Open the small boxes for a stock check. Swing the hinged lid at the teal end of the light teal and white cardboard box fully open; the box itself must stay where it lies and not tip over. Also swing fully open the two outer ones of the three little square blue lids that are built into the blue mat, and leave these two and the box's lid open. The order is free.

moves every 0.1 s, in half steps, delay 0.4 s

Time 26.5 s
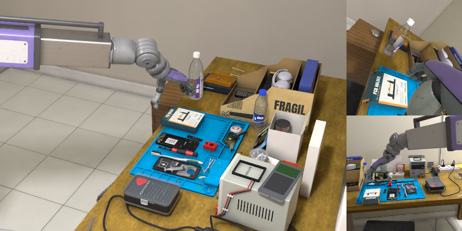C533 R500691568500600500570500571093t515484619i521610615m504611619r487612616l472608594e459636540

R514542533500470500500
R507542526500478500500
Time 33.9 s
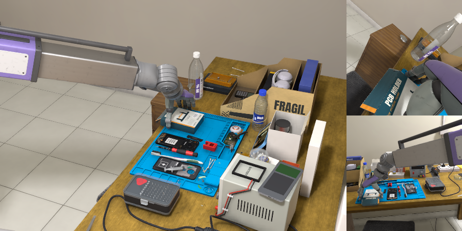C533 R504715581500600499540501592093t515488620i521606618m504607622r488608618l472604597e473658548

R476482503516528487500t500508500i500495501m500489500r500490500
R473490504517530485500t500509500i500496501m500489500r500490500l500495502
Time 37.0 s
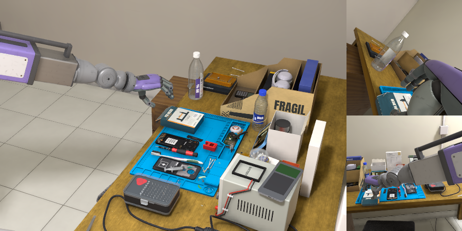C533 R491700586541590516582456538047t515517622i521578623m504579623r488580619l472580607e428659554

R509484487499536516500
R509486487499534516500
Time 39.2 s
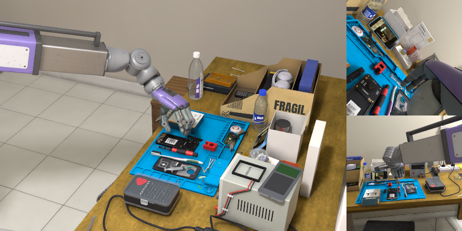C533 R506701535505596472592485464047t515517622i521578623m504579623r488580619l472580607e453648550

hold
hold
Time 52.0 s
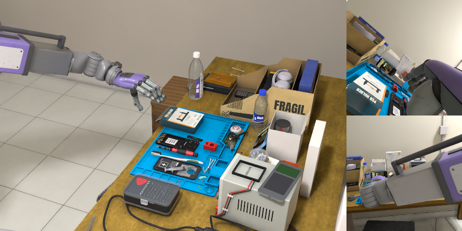C533 R485700577555580475573440467083t515494622i521593622m504592623r488591619l472595602e418666581

R521532497492498483500t500510500l500496501
R520518492497500491500t500501500i500496500m500499500l500495501
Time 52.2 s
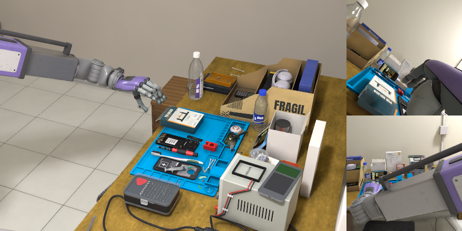C533 R487705584561573471567432469071t515500622i521587623m504585623r488584619l472593603e419675589

R521510490t500504500i500495500m500497500
R518502491502500504500t500499500i501500500m499500500
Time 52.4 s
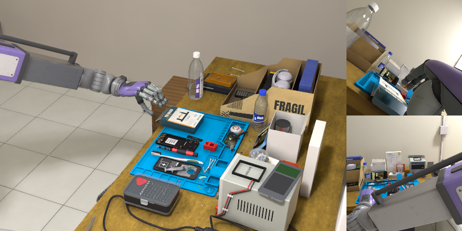C533 R489711587569565468559424472061t515506622i521582623m504582623r488582619l472588605e421686593

R517498492503500507500t500503500i500502500
R512498493i500501500m499500500
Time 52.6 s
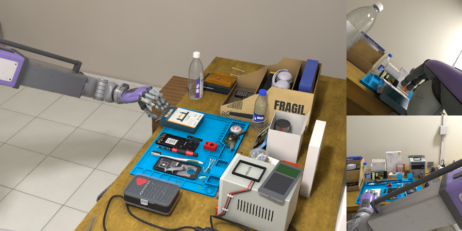C533 R492714587573560467554420475052t515513622i521579623m504579623r488580619l472584606e423693593

Rt500507499i500497500m500498500
Rt500501500i500501500m501500500
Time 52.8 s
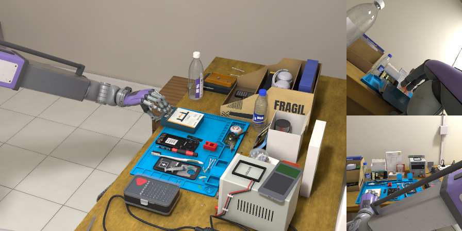C533 R494716586574558466553419475050t515513622i521577623m504579623r488580619l472581606e425695592

Rl501498501
R498498499501500503500i500502500
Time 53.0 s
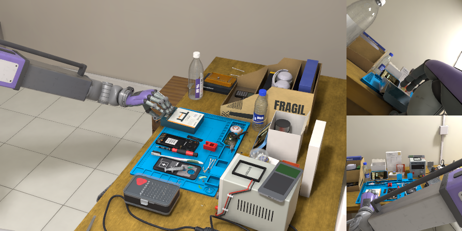C533 R496716585572560467555420475049t515514622i521577623m504578623r488580619l472580606e427694592

R504496498506500513500m500501500l501500500
R508496496511500527500l500502500
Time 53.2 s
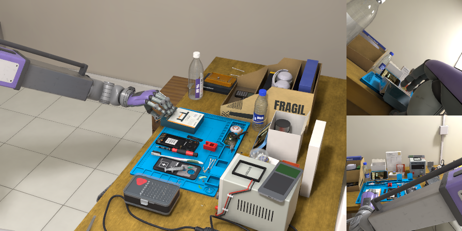C533 R497716585572561467555421474046t515516622i521577623m503578623r488580619l472580606e427694591

R509494494515500532500
R509494494515500532500
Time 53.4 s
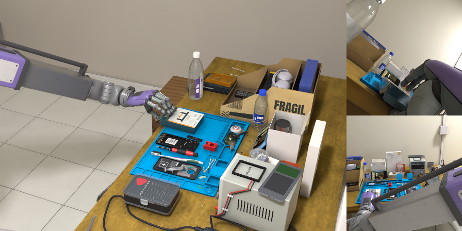C533 R496716585572561467556421474047t515517622i521578623m504578623r488580619l472580607e427694591

R507490497515500532500
R503490499514500533500t500501500
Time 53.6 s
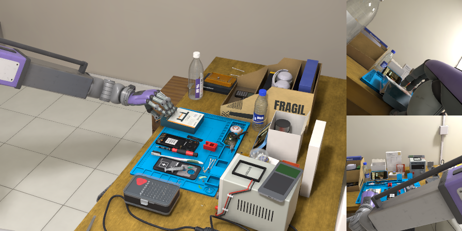C533 R497716584568567469561425472047t515516622i521578623m504578623r488580619l473579607e428691591

R498488499514500533500
R498486499515500532500
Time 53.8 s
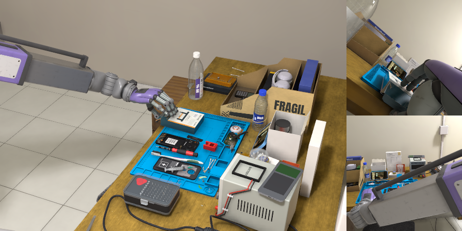C533 R498716584559576473569435468048t515516622i521578623m504579623r488580619l473581607e430685590

R500486500515500532500
R501488498512500532500
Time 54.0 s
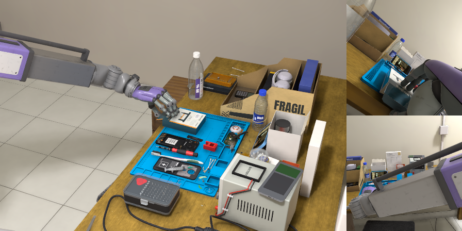C533 R498715584550584477576446465048t515516622i521579623m504579623r488580619l473581607e432679588

R504488498514500533500
R504488498515500532500
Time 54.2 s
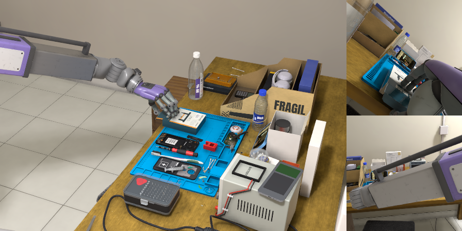C533 R497714584539590482582457462048t515516622i521579623m504579623r488580619l473581607e434672587

R505490496515500532500m500499500
R508490496513500530500
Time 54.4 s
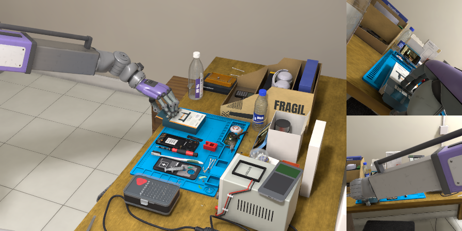C533 R497713584528595487586469460047t515517622i521579623m504579623r488580619l473581607e437666585

R504494498508500520500
Rm500499500
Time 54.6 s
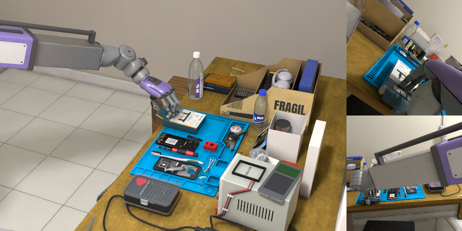C533 R497712584516598492589482459048t515517622i521579623m504580623r488580619l473581607e442661584

hold
hold
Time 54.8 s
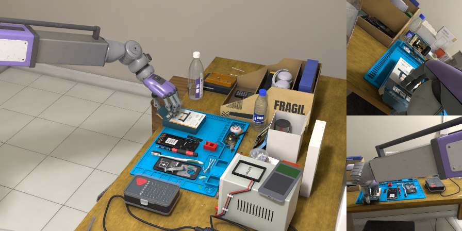C533 R497711584505600498591494458047t515517622i521578623m504580623r488580619l473581607e446656582

R493498503m500498500
R487494506t500497500i500503500m500501500r500502500l500502500
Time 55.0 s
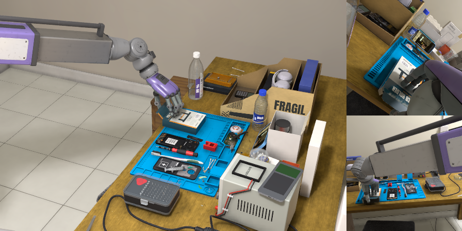C533 R498711584499600500591501458047t515517622i521578623m504579623r488580619l473581607e450653580

R487474506t500494500i500506500m500505500r500505500l500505499
R489452502t500498500i500502500m500502500r500501500l500501500
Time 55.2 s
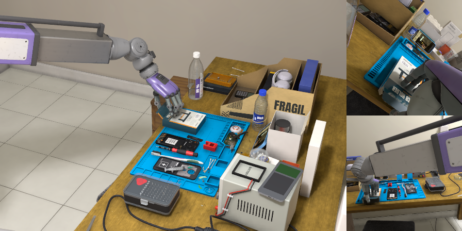C533 R498711584499600500591500458047t515517622i521578623m504579623r488580619l473581607e450653580

R487436498t500497500i500503500m500504500r500503500l500503499
R480430494t500495500i500505500m500506500r500506500l500505499
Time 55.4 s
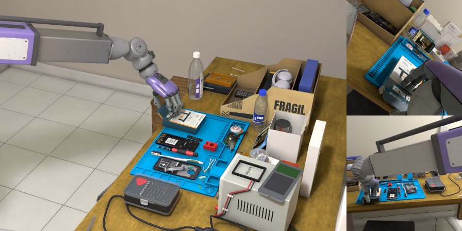C533 R497710584499600500591500458047t515517622i521578623m504579623r488580619l473581607e450653580

R471422490t500491500i500509500m500509500r500509500l500508497
R462420489t500489500i500510499m500511500r500511500l500509497
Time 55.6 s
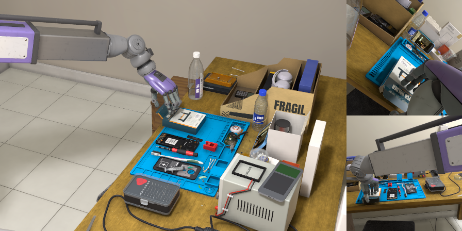C533 R496707585499600500591500458054t515513622i521582623m504582623r488582619l473584606e449651581

R458420487t500488500i500510498m500511500r500511500l499509496
R463426487t500488500i500510498m500511500r500511500l499508496
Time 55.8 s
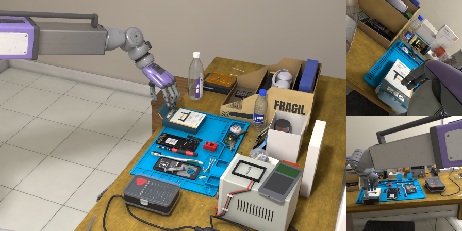C533 R494700585499600500591501458055t515513622i521583623m504583623r488583619l472584606e447646580

R477454492t500489500i500510497m500511500r500511500l499508496
R492482497t500489498i500510496m500511498r500511498l500508495
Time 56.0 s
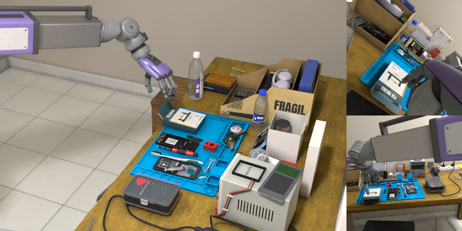C533 R491692584500600500591500458067t515507622i521589623m504589623r488589620l472590604e444639579

Rt500491497i500509496m500509497r500508497
R500500500i500505497l500505497
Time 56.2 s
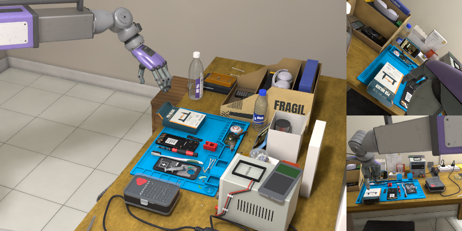C533 R486683582500600500591500458081t515499622i521595622m504596623r488597620l472595602e439631578

hold
hold
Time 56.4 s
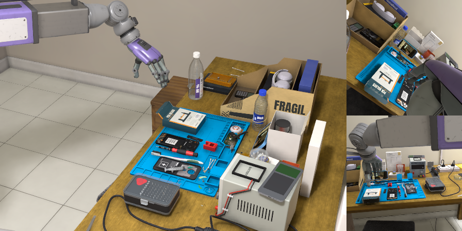C533 R484680582500600500591500458093t515492622i521602620m504603623r488604620l471600599e437627577

hold
hold
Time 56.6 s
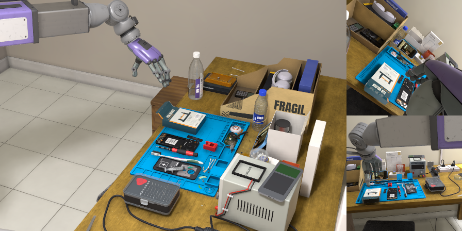C533 R484679582499600500591501458093t515486620i521607617m504609621r488609618l472604597e437626577

hold
hold
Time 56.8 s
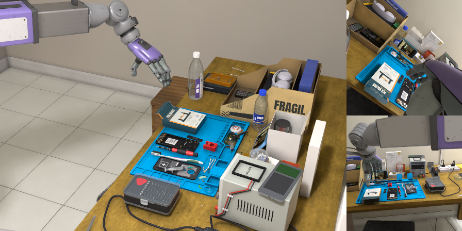C533 R484680582499600500591501458093t515485620i521608616m504610620r488610617l471606595e437626577

hold
hold
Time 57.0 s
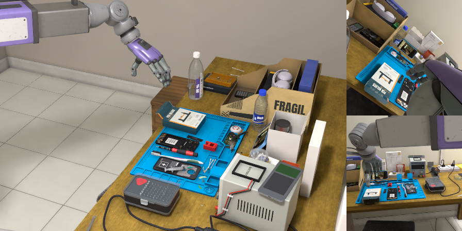C533 R484680582499600500591501458093t515485620i521608616m504610620r488610617l471606595e437626577

hold
hold
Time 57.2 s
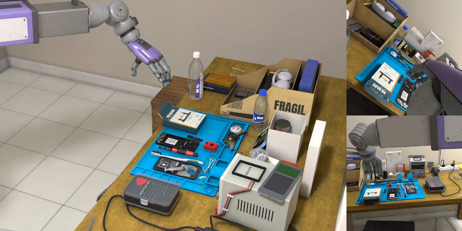C533 R484680582499600500591501458093t515485620i521608616m504610620r488610617l471606595e437626577

hold
hold
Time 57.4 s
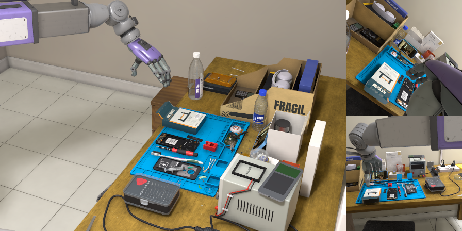C533 R484680582499600500591501458093t515485620i521608616m504610620r488610617l471606595e437626577

hold
hold
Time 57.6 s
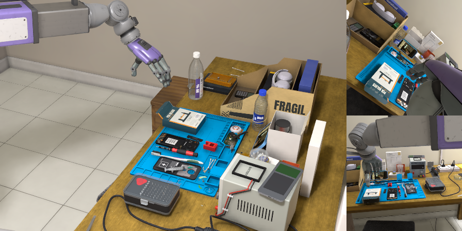C533 R484680582499600500591501458093t515485620i521608616m504610620r488610617l471606595e437626577

done
